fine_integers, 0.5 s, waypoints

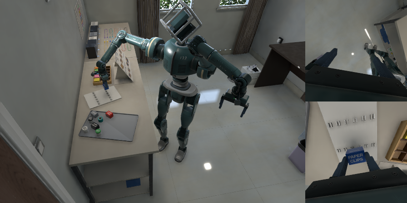R 297 -584 928, -1 -1 -100, -40 -92 1, 51. L 313 475 1216, 0 0 -100, 0 -100 0, 110. Base. Camera 1185 533 1984, -61 -41 -68, -56 83 0
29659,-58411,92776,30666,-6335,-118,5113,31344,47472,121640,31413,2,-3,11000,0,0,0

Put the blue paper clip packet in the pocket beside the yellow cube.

18915,-74204,92060,29154,-11584,-150,4117,31325,47469,121621,31419,0,-9,11000,-12,-12,0
